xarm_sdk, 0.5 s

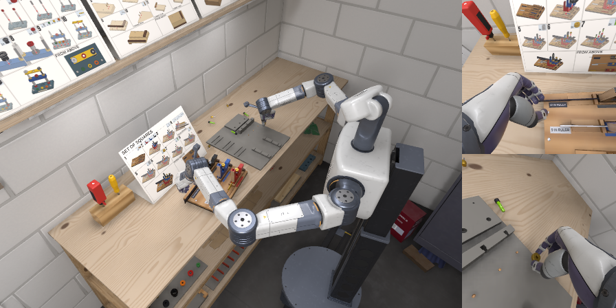R 541 -492 50, -1 0 -100, 2 -100 0, 4, tips 15 36 124, 15 65 125, 7 45 63, -10 41 57, -22 41 51. L 690 153 148, -13 -40 -91, -94 -25 24, 18, tips 15 -31 124, 21 -64 125, 4 -63 125, -12 -64 122, -27 -66 110. Base. Camera 172 970 1253, 26 -67 -70, -93 -36 -1
right.set_servo_cartesian([541.4, -491.9, 50.4, -179.9, 0.4, 1.0])
right.set_gripper_position(35)
right.move_thumb(15.5, 35.9, 124.1)
right.move_index(15.4, 64.5, 125.2)
right.move_middle(6.7, 45.0, 62.7)
right.move_ring(-9.8, 41.2, 56.6)
right.move_little(-21.5, 41.0, 51.3)
left.set_servo_cartesian([690.2, 152.7, 147.8, 165.0, -20.0, -69.8])
left.set_gripper_position(159)
left.move_thumb(14.8, -30.6, 124.2)
left.move_index(20.8, -63.6, 125.4)
left.move_middle(3.6, -63.4, 125.1)
left.move_ring(-12.2, -63.6, 121.9)
left.move_little(-27.2, -65.8, 109.7)
base.move(0.0, 0.0, 0.0)

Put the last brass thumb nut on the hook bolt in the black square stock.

right.set_servo_cartesian([574.5, -396.6, 80.5, -180.0, 0.4, 26.2])
right.set_gripper_position(0)
right.move_thumb(16.3, 46.4, 120.7)
right.move_index(17.2, 52.3, 121.7)
right.move_middle(6.7, 45.1, 63.2)
right.move_ring(-9.8, 43.2, 55.6)
right.move_little(-21.2, 41.1, 51.1)
left.set_servo_cartesian([690.2, 152.9, 147.5, 165.0, -20.0, -69.8])
left.set_gripper_position(162)
left.move_index(20.8, -64.4, 125.1)
left.move_little(-27.2, -66.0, 109.8)
base.move(0.0, -0.1, 0.0)
